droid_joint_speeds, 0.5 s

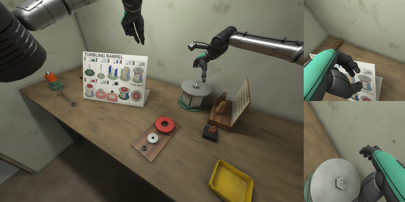R joints 108 41 -102 72 77 -60 37, 674 -251 207, 0 -5 -100, 100 -2 0, 96, tips 15 -33 109, 21 127 110, 4 127 111, -12 127 109, -29 118 91. L joints 115 9 -90 48 72 -78 71, 695 49 367, 14 -21 -97, -89 -46 -3, 18, tips 15 -30 125, 24 -63 125, 6 -63 126, -10 -41 66, -21 -39 59. Torso joints 283. Base. Head 0 36. Camera 125 0 496, 76 0 -65, 0 -100 0

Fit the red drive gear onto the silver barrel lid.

[0.09, 0.09, -0.16, 0.80, -0.36, -0.16, 0.91, 0.00, 0.000, 0.015, 0.009, 0.000, -0.016, 0.012, 0.000, -0.018, 0.011, 0.000, -0.015, 0.009, 0.000, -0.004, 0.003, 0.01, -0.01, 0.00, -0.02, 0.00, -0.01, -0.01, 0.81, 0.000, 0.000, 0.000, 0.000, 0.000, 0.000, 0.000, 0.000, 0.000, 0.000, 0.000, 0.000, 0.000, 0.000, 0.000, -0.005, 0.000, 0.000, 0.000, 0.00, 0.00]
